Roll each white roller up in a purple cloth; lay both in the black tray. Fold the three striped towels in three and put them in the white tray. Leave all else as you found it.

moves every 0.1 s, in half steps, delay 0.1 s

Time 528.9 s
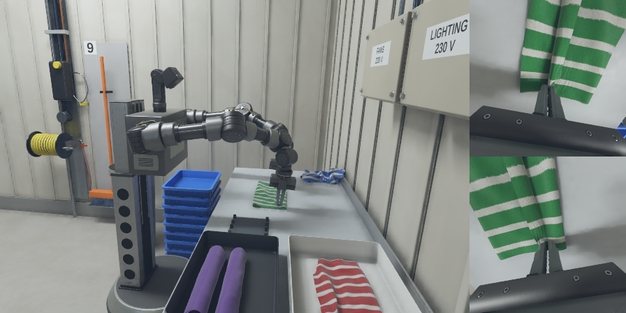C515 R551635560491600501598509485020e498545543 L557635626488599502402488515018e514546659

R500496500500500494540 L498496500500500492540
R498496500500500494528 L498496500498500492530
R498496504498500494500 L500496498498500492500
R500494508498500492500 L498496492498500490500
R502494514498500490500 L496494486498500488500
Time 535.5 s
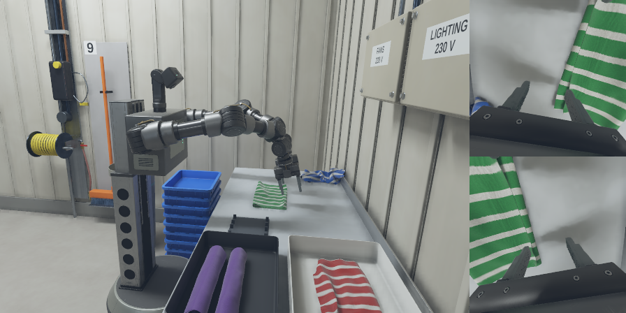C515 R567626572526597496596474486070e498541545 L573626610526597496404526514069e513542655

R496500498502500502486 L496500504500500502486
R492502494502500506500 L494502510502500506500
R484502487502500510500 L489502518502500510500
R479504481502500514500 L485504522502500514500
R475504477503500518500e498494498 L481504529503500518500
R471506475503500520500e500496502 L477506531503500520500
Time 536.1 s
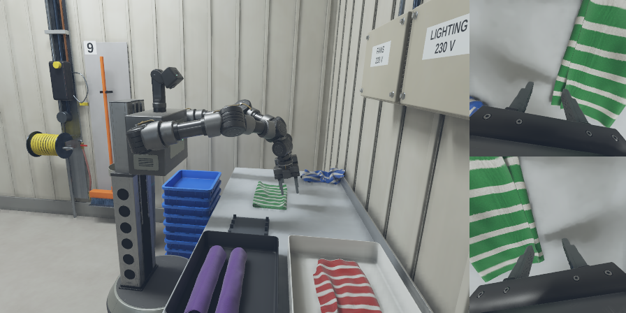C515 R563626569518598498597482485056e497540544 L571626614518598497403518515055e513543656

R471504473503500520500e500502498 L477506533503500520500
R469506473503500520500 L477508533503500520500
R471508475503500520500 L479508531503500520500
R475510479501500518500 L481508527503500518500
R482510485502500512500 L487508520504500512500
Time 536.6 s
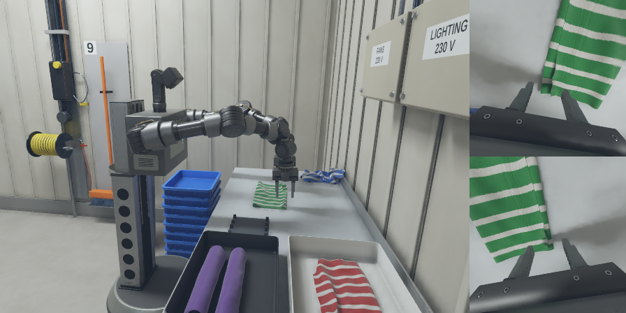C515 R556628562500600500599500485056e498542544 L565628622500600499401500515055e513544656

R486510492502500508500 L490510512502500508500
R492514494 L494516506
R498520498500500502500 L498520504
R500526500 L500526502
R500530502 L500530500e502512500
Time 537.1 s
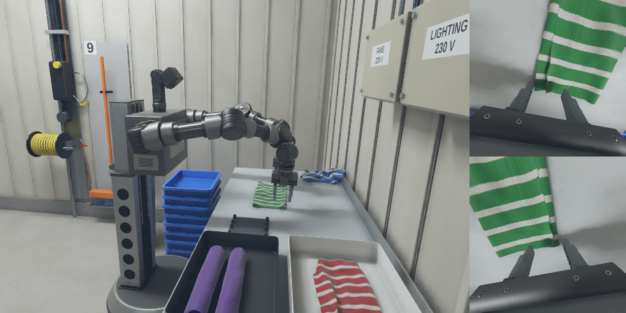C515 R554632560495600501599505485056e498545544 L563632624495600501401495515055e514548655

R500530500 L500530500
R500530500 L498528500
R500524500 L500524500
R500516500e502520502 L500516500
L500508500
